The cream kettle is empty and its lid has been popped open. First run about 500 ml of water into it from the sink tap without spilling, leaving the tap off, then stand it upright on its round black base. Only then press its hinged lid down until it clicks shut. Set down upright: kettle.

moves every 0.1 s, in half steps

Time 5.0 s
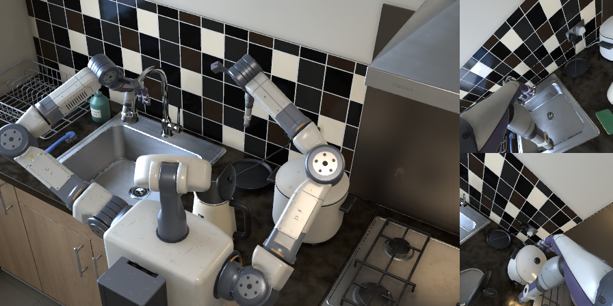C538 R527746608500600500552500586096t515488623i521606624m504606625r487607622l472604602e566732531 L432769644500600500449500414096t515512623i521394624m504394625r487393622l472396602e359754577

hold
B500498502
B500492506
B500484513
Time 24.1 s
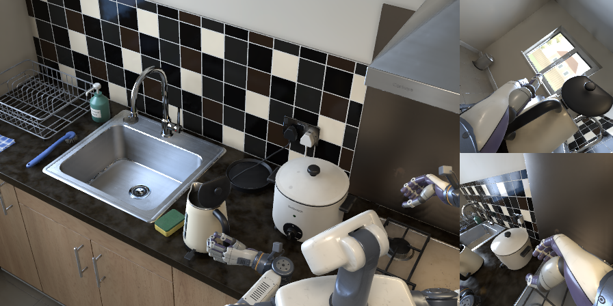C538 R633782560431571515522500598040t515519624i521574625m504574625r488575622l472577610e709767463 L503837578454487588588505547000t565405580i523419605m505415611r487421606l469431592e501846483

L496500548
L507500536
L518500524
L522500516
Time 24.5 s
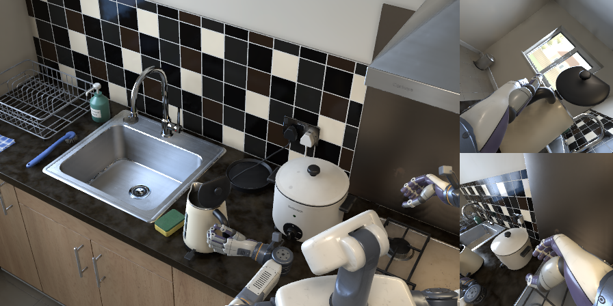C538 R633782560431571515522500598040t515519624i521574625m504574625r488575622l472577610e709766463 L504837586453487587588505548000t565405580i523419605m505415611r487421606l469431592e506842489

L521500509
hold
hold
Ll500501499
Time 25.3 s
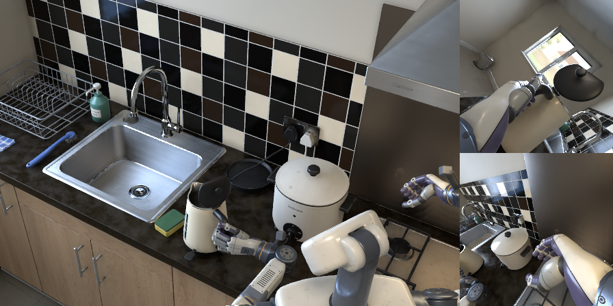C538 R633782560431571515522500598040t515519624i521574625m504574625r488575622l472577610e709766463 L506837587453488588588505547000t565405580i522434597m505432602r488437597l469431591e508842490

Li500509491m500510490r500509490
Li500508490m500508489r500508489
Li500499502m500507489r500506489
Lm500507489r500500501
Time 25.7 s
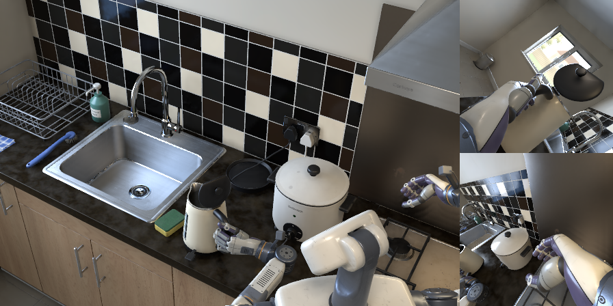C538 R633782560431571515522500598040t515519624i521574625m504574625r488575622l472577610e709766463 L506837587453488588588505547000t565405580i522441591m505443587r488446582l469432591e508842490

Lm500507488r500498505
Li500501498m500500499r500500499l500505496
Lt498499500i500502498m500500499r500501498
Lt496498499i500503497m500501498r500502498l501505497
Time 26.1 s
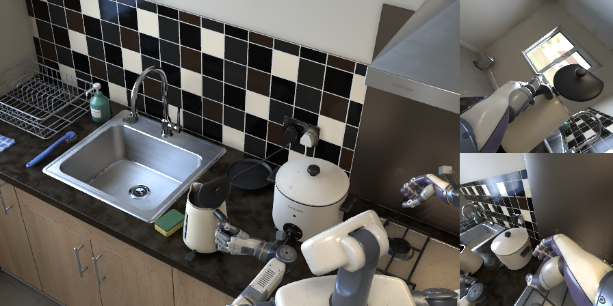C538 R633782560431571515522500598040t515519624i521574625m504574625r488575622l472577610e709766463 L506837587453488588588505547000t564404580i522440592m505447582r488446585l469436587e508842490

Lt495497499i500503496m500501497r500502497l501504498
Li500504496m500501496l501504497
Li500503496m500501496r500502496l500504497
Lt499500500i500503496r500502497l500503498
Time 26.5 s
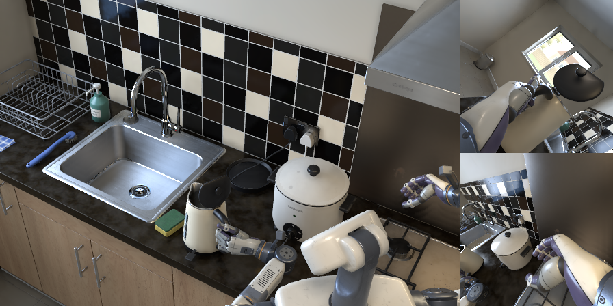C538 R633782560431571515522500598040t515519624i521574625m504574625r488575622l472577610e709766463 L506837588453488588588505547000t561402579i522443589m505448580r488448581l470440584e508842490

Lt502502501i500503496m500501496r500502497
Lt503502501m500501496r500501497l500502499
Li500502496r500501497
L503500500i500502496m500501496r500501497
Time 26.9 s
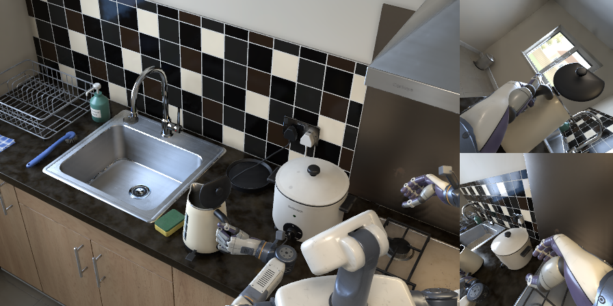C538 R633782560431571515522500598040t515519624i521574625m504574625r488575622l472577610e709766463 L506837587453488588588506548000t564404579i522446586m505450578r488449578l469442583e508842490

Li500502496r500501497l501501499
Li500502496m500501496r500501497
Li500502496m500501496r500501497l500501499
Lr500501497l500502499
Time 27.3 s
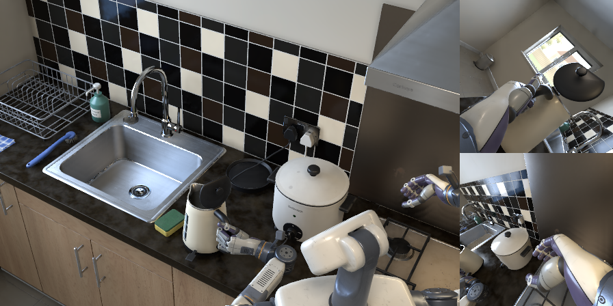C538 R633782560431571515522500598040t515519624i521574625m504574625r488575622l472577610e709766463 L506837588453488588588506548000t565405579i522448584m505452576r488451577l470443582e508842490

Li500502496m500501496r500501497
Lr500501497l500501499
Li500502496m500501496r500501497l500501499
Lr500501497
Li500502496r500501497l500501499
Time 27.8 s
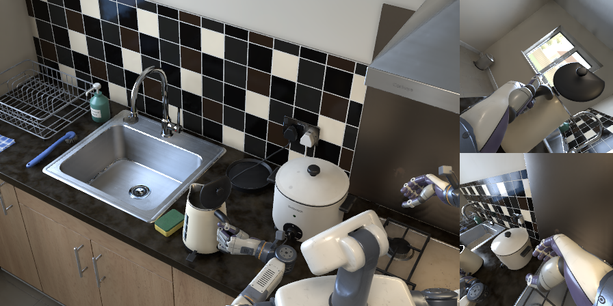C538 R633782560431571515522500598040t515519624i521574625m504574625r488575622l472577610e709766463 L506837588453488587588506548000t565405579i522450582m505453574r488453575l470444581e508842490

L504500499m500500496r500501497l500501499
L505492496505500503500i500502496r500501497l500501499
L506482492508500506500m500500496r500501497l500501499
L506472489511500509500m500500496r500501497l500501499
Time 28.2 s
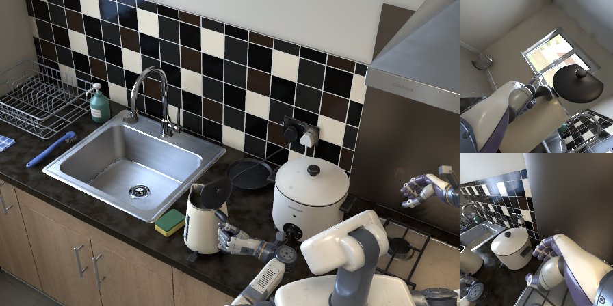C538 R633782560431571515522500598040t515519624i521574625m504574625r488575622l472577610e709767463 L506836587453485587588506548000t565405579i522452581m505455572r488454573l470445580e508842490

L504464486512500511500i500502496m500500496r500500497l500501499
L501460486512500511500t498499500m500500496r500500497e480496501
L500458482513502510500t495498499r500500497l501501499e473498499
L492456470515508508500t494497499i500501496m500500496r500500497
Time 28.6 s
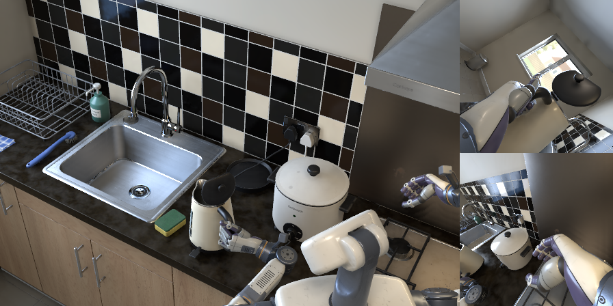C538 R633782560431571515522500598040t515519624i521574625m504574625r488575622l472577610e709767463 L507829584455476586587508548000t563404579i522454580m505457570r488456570l470446579e505842490

L489454454517512504500t494497499i500501496r500500497l500501499
L493456440516518500500t495498499i500501496m500500496r500500497l500501499
L505462432513524497500i500501496r500500497l500501499e452524438
L525470425509530498500i500501496m500500496r500500497l500501499e462530425
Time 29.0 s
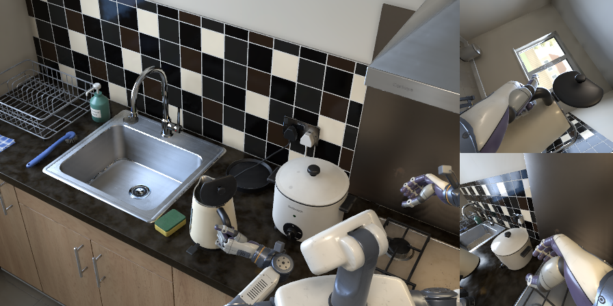C538 R633782560431571515522500598040t515519624i521574625m504574625r488575622l472577610e709767463 L506821574465470589593504538000t556401578i522455578m505458568r488458568l470447577e494846481

L544476422508534501500i500501496r500500497l500501499e467524425
L560484422507536502500i500501496m500500496r500500497l500501499e467516434
L562486425506536500500i500501496r500500497l500501499e466510445
L564488427504538502500t501500500i500501496m500500496r500500497l500501499e465506451
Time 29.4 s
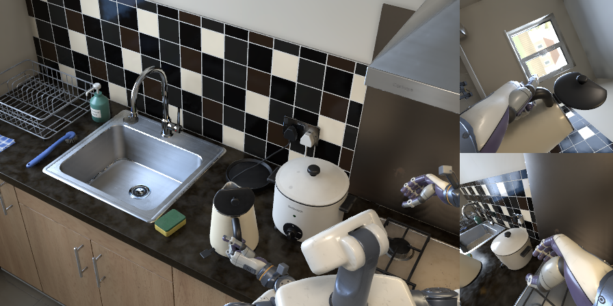C538 R633782560431571515522500598040t515519624i521574625m504574625r488575622l472577610e709766463 L517818559487469594599502514000t556401578i522457577m505459566r488459566l470448576e488850467

L564488427504538502500t503501501i500501496r500500497l500501499e467504452
L562490428504536502500t505502501m500499496r500500497l500501499e470500460
L559490433506534500500t506503502i500501496m500499496r500500497l500501499e473498465
L546490447506526500500t506503501m500499496r500500497l500501499e479498476
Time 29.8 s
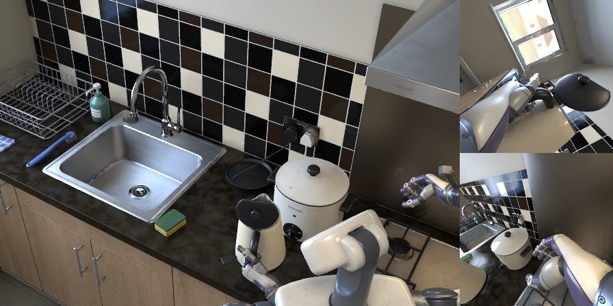C538 R633782560431571515522500598040t515519624i521574625m504574625r488575622l472577610e709767463 L530817544511469594599502489000t561402579i522458575m505460564r488461564l470449575e482850458

L532492464506518500500t504502501i500501496m500499496r500500497l501501499
L517494483i500501496m500499496r500500497l501501499
L506496495504504499500m500499496r500499497l500501499
Li500501496r500499497l500501499
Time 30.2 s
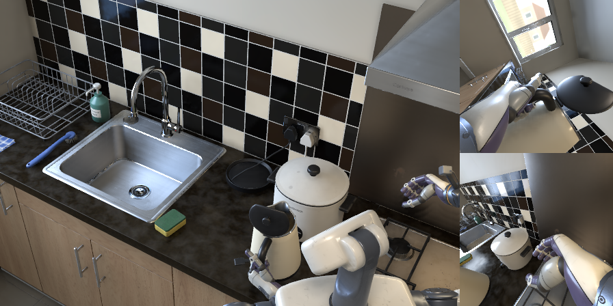C538 R633782560431571515522500598040t515519624i521574625m504574625r488575622l472577610e709767463 L535817539519468593598503481000t565404580i522460573m505461562r489462563l471450574e481850455

Lm500499496l500501499
L500496500504500499500i500501496r500499497l500501498
Lm500499496
Li500500496r500499497
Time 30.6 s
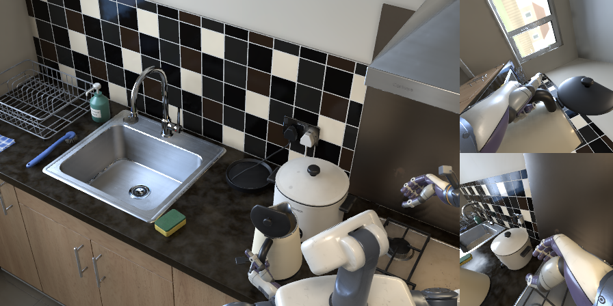C538 R633782560431571515522500598040t515519624i521574625m504574625r488575622l472577610e709767463 L535817539519467592598503480000t565405580i522461572m505462561r489463561l471451572e480850455

Li500500496m500499496l500501498 B501501500
Lr500499497 B503504499
Li500500496m500499496 B506507498
Li500500496r500499497l500501498 B509511498
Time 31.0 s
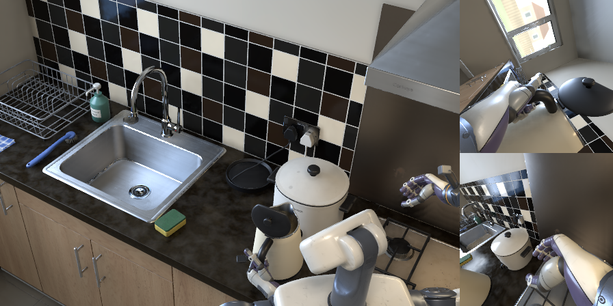C538 R632782561431571515522500598040t515519624i521574625m504574625r488575622l472577610e707767463 L534816540520467592598503480000t565405580i522462571m505463560r489463560l471452570e479850457

L498496501503500497500m500499496 B511515497
Li500500496r499499497 B514519496
B517522495
Li500500496m500498496r500499497l500500498 B520525495
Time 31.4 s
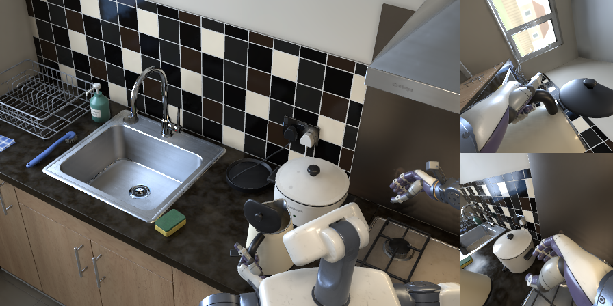C538 R625782565431571516523500597040t515519624i521574625m504574625r488575622l472577610e699767467 L527816546521467592598503479000t565405580i522463569m505463559r488464559l471453569e471850463

L498498501r500499497 B522529494
Li500500496r500499497 B524533493
Lm500498496r500499497 B526536493
Li500500496r500499497l500500498 B528538492
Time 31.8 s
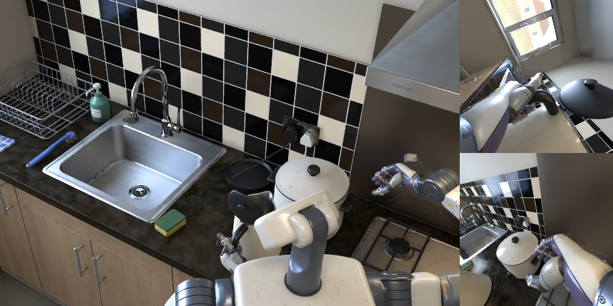C538 R612782573431571518525500597040t515519624i521574625m504574625r488575622l472577610e685767473 L514817556522467592597503477000t565404579i522464569m505464558r488464558l471453568e456850474

Lr500499497 B531542491
Li500500496r500499497 B532545491
Lr500499497l500500498 B533548491
Li500500496 B534550490
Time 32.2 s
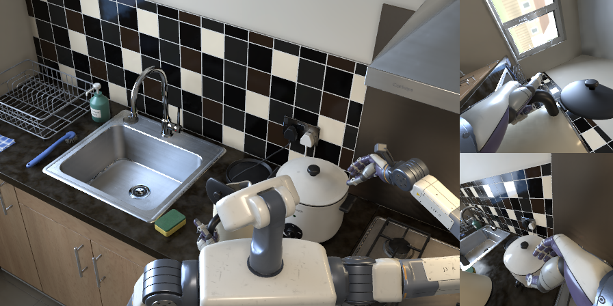C538 R595782584432571519528500596040t515519624i521574625m504574625r488575622l472577610e665767482 L496817569525467591597503475000t565404579i522464568m505464557r489465557l471454568e436850489

Lr500499497 B536552489
Ll500500498 B537555489
Li500500496 B537557489
Lr500499497 B538558489
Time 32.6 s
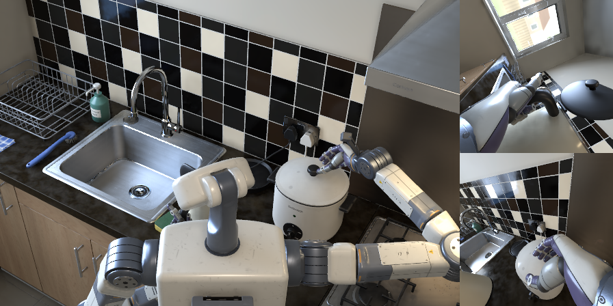C538 R575782596433571522531500595040t515519624i521574625m504574625r488575622l472577610e641767492 L475817585528467590596503471000t565405579i522464567m505464557r489465556l471454568e413850507

Ll500500498 B539561488
Li500500496 B538562488
B538563488
B538564488
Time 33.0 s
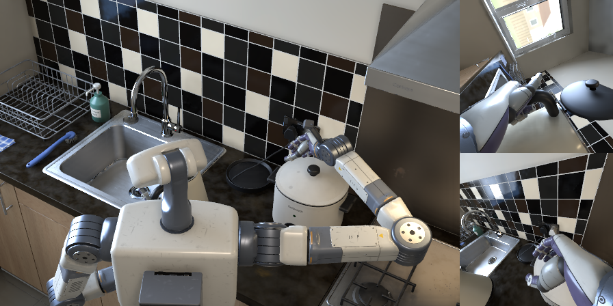C538 R552782610433571524534500594040t515519624i521574625m504574625r488575622l472577610e614767504 L452817602531467589595503468000t565405579i522465567m505464557r489465556l471455567e387850527

L500496500502500496500r499499497l500500498 B537563488
B537564488
B536564488
Li500500496r500499497 B534564488
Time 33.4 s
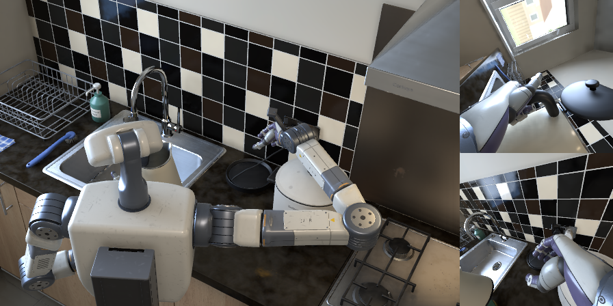C538 R528782625434571527538500593040t515519624i521574625m504574625r488575622l472577610e587767515 L428817620534467588593503464000t565405579i522465567m505464557r488465556l471455567e361850547

Ll500500498 B534564488
B533562488
B531561489
Lr500499497 B530560489
